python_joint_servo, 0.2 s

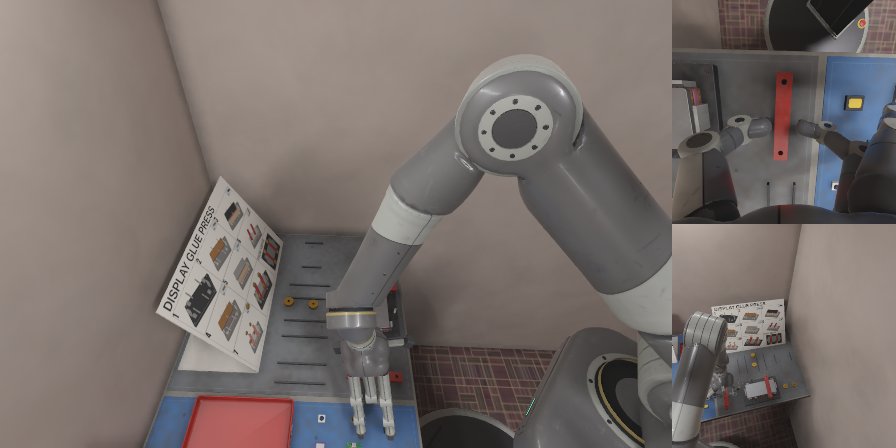R joints -11 47 13 121 -38 36 -92, 408 122 25, -20 -17 -97, -66 75 0, 30, tips 0 -27 158, 30 124 157, 0 25 160, -30 122 159. Torso joints 842. Base. Camera 274 421 810, 49 -53 -70, -72 -70 3
arm.servo_j([-0.191, 0.821, 0.224, 2.103, -0.659, 0.624, -1.612])
arm.gripper.move(0.030)
arm.move_thumb(0.000, -0.027, 0.158)
arm.move_index(0.030, 0.124, 0.157)
arm.move_middle(0.000, 0.025, 0.160)
arm.move_ring(-0.030, 0.122, 0.159)
torso.move(0.842)
base.move(0.000, 0.000, 0.000)

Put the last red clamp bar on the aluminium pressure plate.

arm.servo_j([-0.199, 0.844, 0.215, 2.094, -0.664, 0.605, -1.597])
arm.gripper.move(0.029)
arm.move_ring(-0.030, 0.125, 0.157)
